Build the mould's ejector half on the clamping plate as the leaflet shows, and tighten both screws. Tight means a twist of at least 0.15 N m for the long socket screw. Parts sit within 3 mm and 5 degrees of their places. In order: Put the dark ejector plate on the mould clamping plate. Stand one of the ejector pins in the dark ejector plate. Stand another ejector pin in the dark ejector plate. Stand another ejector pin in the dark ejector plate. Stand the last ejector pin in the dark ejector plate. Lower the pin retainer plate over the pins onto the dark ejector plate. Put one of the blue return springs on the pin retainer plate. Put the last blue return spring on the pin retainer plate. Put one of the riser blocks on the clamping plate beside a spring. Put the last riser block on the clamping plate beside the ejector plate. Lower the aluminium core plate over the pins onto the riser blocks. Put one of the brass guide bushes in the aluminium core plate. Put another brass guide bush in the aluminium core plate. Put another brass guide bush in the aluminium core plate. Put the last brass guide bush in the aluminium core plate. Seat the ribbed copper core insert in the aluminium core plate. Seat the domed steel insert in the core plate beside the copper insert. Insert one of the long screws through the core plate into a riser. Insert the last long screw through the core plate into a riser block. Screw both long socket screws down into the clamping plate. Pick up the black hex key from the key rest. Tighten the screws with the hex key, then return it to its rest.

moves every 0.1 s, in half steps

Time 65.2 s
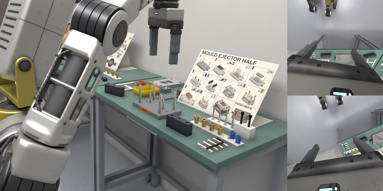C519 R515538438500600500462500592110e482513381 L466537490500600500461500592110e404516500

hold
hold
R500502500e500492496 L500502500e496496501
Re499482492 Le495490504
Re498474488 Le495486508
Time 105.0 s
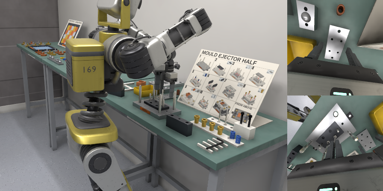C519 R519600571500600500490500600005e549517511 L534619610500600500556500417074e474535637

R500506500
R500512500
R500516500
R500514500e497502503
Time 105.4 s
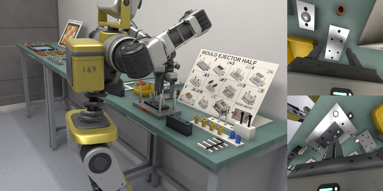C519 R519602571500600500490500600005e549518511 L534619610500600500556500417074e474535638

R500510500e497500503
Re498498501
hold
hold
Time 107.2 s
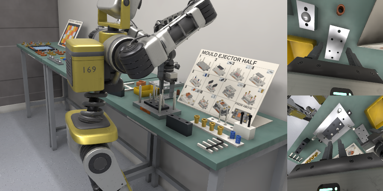C519 R524582565500600500490500600018e551508501 L534619610500600500556500417074e474535638

R581504438498508501500e539496428
R597520439498510501500e542510425
R604528440500512500503e541518427
R604530442500514500500e536520429 Le498506501
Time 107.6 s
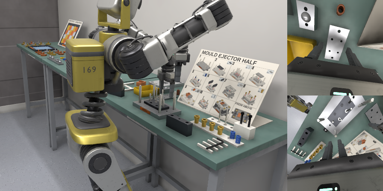C519 R543585552500600500498500600021e560509485 L534619610500600500556500417074e474535638

R604530442500514500500e529522434
R604530442499514498500
R604528442499512498500
R604530442498512501500
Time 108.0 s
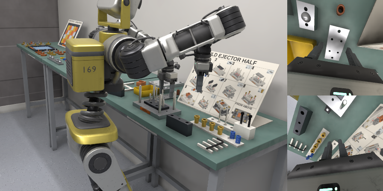C519 R566591540500600500507500600021e566515470 L534619610500600500556500417074e474536638

R599530446498512501500
R587528453499512498500
R561526464499508498500
R534528481499504498500
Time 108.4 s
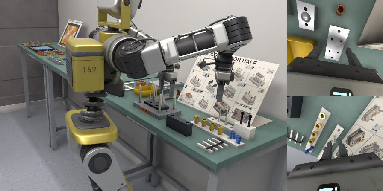C519 R584597529500600500515500599021e568521462 L534619610500600500556500417074e474536638

R512524493
R504512499
hold
hold
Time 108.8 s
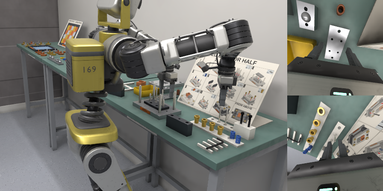C519 R586600528500600500516500599021e569523462 L534619610500600500556500417074e474536638

hold
R499518503e500502506
R499536503e503512509
R498538501e505516507
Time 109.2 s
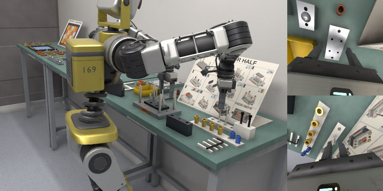C519 R586605529500600500516500599021e569524463 L534619610500600500556500417074e474536638

R500530500e504514505
R500516500e502508499
R500506500e500502500
hold
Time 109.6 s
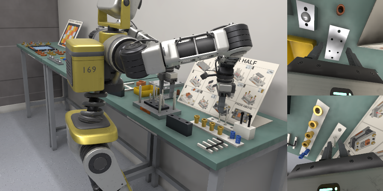C519 R586608529500600500516500599021e570526464 L534619610500600500556500417074e474536638

hold
hold
R500500500500500500479
hold
hold
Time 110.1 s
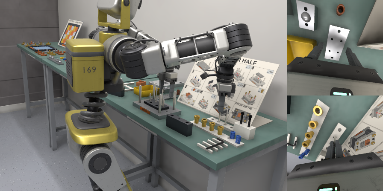C519 R586608529500600500516500599005e570526464 L534619610500600500556500417074e474536638

hold
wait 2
R500484500
R496466501
R477448508500498500500
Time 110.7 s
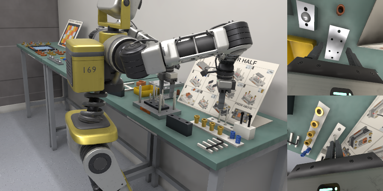C519 R585604529500600500516500599005e569524463 L534619610500600500556500417074e474536638

R454442515501494502500
R424452526500490500500
R397464534500488500500e486462526
R382472539500486500500e484462538
